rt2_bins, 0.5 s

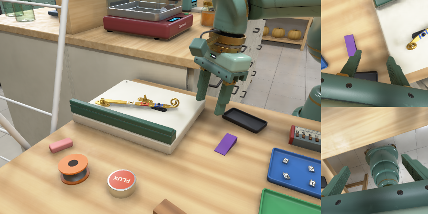R 411 22 261, 0 0 -100, 0 -100 0, 110. L 282 524 83, 9 6 -99, 88 -48 5, 55. Camera 123 1000 350, 45 -74 -50, -85 -53 2

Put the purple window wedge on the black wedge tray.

0 128 128 128 128 128 128 0 91 130 112 116 141 192 128
